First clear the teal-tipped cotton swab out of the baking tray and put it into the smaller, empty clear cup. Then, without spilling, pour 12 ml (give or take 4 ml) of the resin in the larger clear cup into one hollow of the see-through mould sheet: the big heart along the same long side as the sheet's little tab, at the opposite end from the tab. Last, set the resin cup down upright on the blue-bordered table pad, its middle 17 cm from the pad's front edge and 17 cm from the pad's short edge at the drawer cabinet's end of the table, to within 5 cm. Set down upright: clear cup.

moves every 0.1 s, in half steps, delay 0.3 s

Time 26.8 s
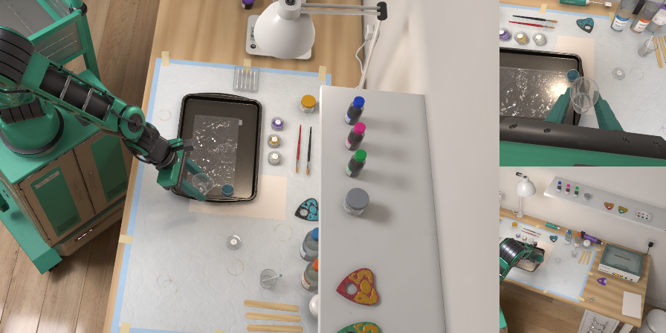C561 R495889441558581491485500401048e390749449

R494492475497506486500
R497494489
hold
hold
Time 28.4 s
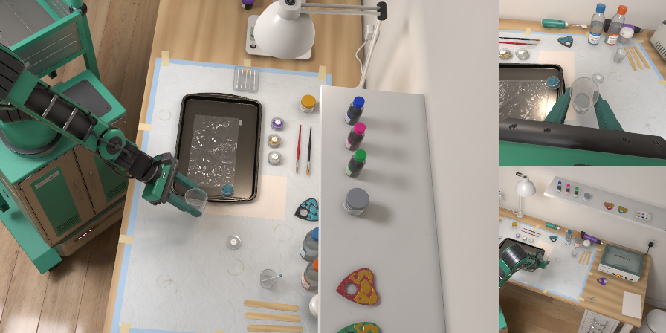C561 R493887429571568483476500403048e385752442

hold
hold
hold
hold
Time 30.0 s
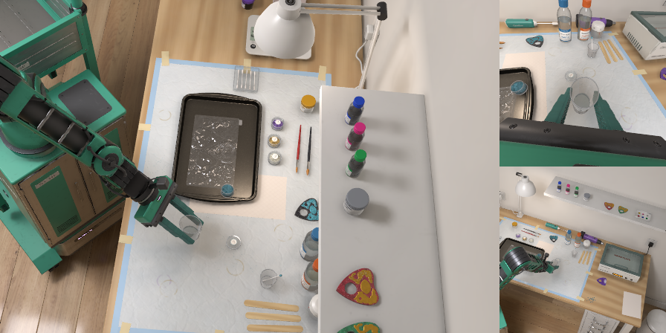C561 R489889406567568470459500409048e383754438

R488540443
R493540470498504499500
R497530486
R498520499
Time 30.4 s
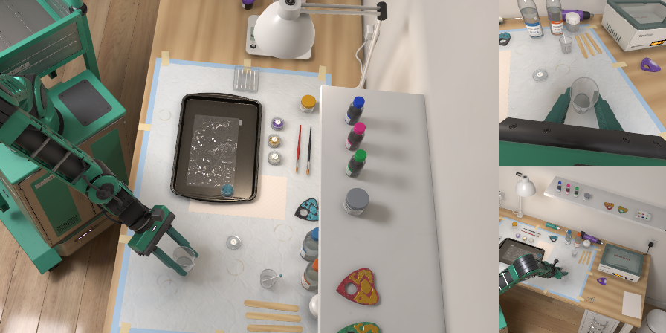C561 R486896388564568464450500413048e382761427

hold
hold
hold
hold
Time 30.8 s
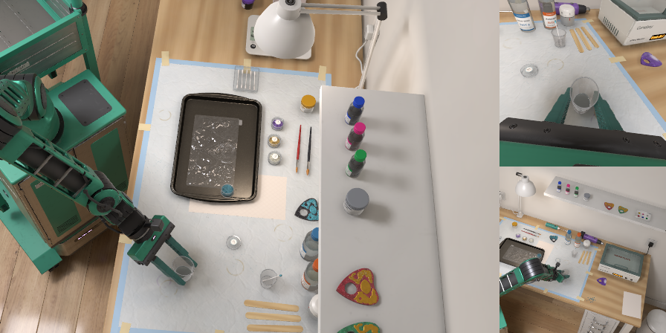C561 R486902385563568463449500414048e383766420

hold
hold
hold
R499498502500500500536
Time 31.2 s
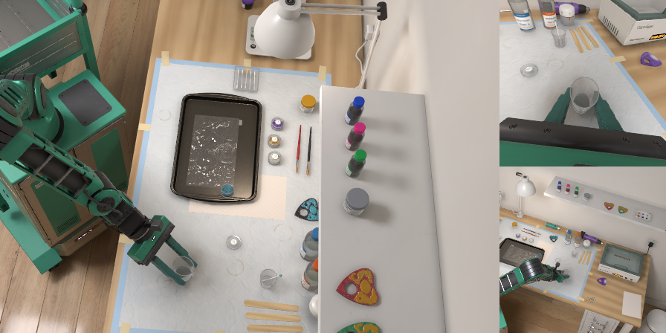C561 R486902385563568463449500414048e383767419

hold
hold
hold
hold
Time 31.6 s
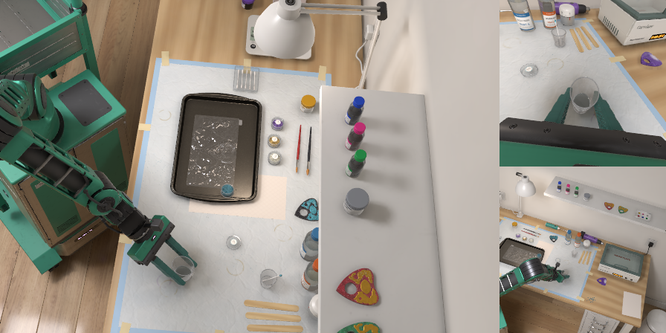C561 R486902385563568463449500414048e383767419

hold
R496494502
R486482510
R473464516502500501500
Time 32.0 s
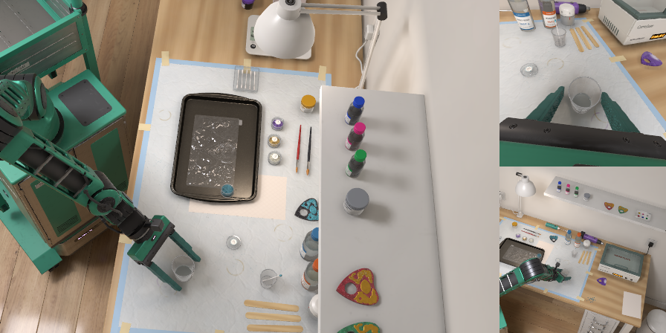C561 R486903385563568463449500414084e383767419

R462444523502500504500
R456428525504500505500
R461416525505500508500
R467422519505500510500e479458572
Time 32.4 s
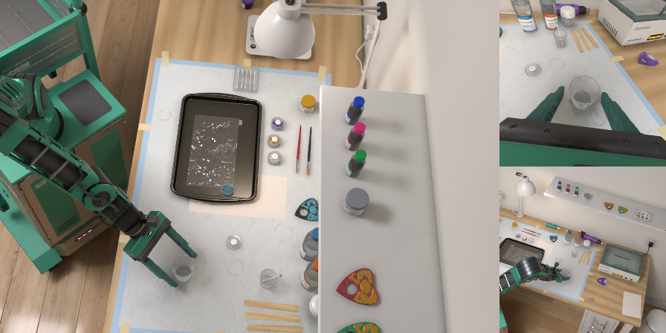C561 R482898387563568463449500414084e381763423

R479436515505500508500
R484458507504500505500
R494478506
hold
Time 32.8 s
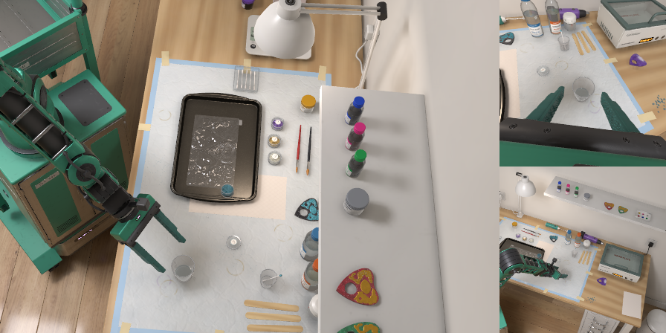C561 R475883392559573465449500414084e374750444

hold
hold
R497496501
hold
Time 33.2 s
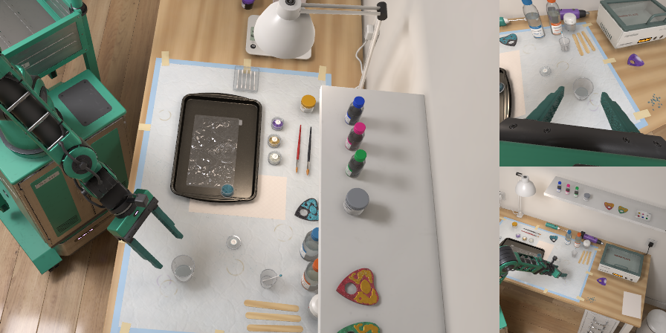C561 R474879392558575466449500414084e373746451

hold
hold
hold
hold
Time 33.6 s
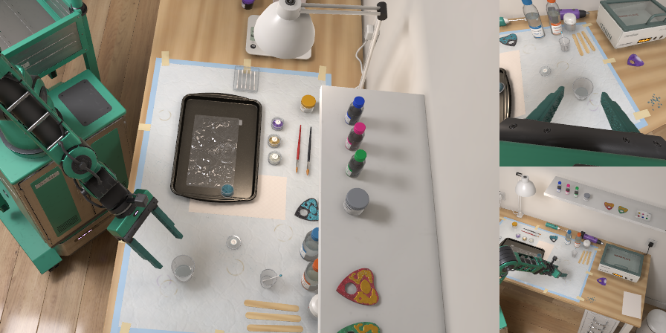C561 R474879392558574466449500414084e373746451

hold
hold
hold
hold
